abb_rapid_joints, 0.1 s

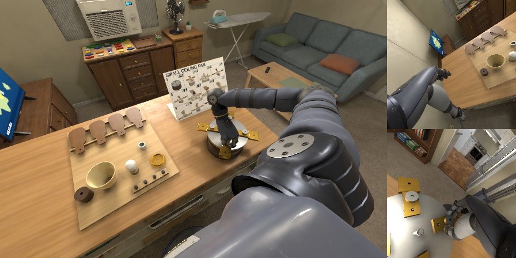R joints 37 74 -58 101 -87 105 33, 313 -426 141, 0 0 -100, -99 13 0, 25, tips 15 24 124, 24 64 125, 6 65 125, -10 40 66, -21 39 59. L joints 65 94 -36 138 86 -82 46, 380 332 432, 0 0 -100, -100 0 0, 96, tips 15 12 123, 21 -106 124, 4 -106 125, -13 -107 122, -28 -104 102. Torso joints 866. Base. Head -40 50. Camera 109 -49 715, 49 -41 -77, -64 -77 0
T_ROB_R: MoveAbsJ [36.6,73.8,-57.5,101.3,-87.2,105.0,33.2], vmax, fine, tool0;
T_ROB_R: g_MoveTo 25.0;
T_ROB_R: Set_thumb [15.3,24.5,124.2];
T_ROB_R: Set_index [23.9,64.5,124.9];
T_ROB_R: Set_middle [6.2,64.5,125.2];
T_ROB_R: Set_ring [-9.7,39.9,65.8];
T_ROB_R: Set_little [-21.3,38.6,59.1];
T_ROB_L: MoveAbsJ [64.6,93.8,-36.1,138.2,85.9,-81.8,46.5], vmax, fine, tool0;
T_ROB_L: g_MoveTo 96.0;
T_ROB_L: Set_thumb [15.0,12.0,123.1];
T_ROB_L: Set_index [21.1,-105.7,124.2];
T_ROB_L: Set_middle [4.0,-106.2,125.3];
T_ROB_L: Set_ring [-12.5,-106.9,121.5];
T_ROB_L: Set_little [-28.1,-104.4,102.2];
Set_torso [866.3];
Set_base [0.0,0.0,0.0];
Set_head [-39.8,50.4];

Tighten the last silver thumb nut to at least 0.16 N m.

T_ROB_R: MoveAbsJ [36.6,73.7,-57.5,101.3,-87.2,105.0,33.2], vmax, fine, tool0;
T_ROB_R: g_MoveTo 17.0;
T_ROB_R: Set_thumb [15.3,33.4,122.2];
T_ROB_R: Set_index [23.9,61.5,124.9];
T_ROB_R: Set_middle [6.2,61.0,123.2];
T_ROB_R: Set_ring [-9.7,39.9,64.8];
T_ROB_R: Set_little [-20.4,38.8,58.6];
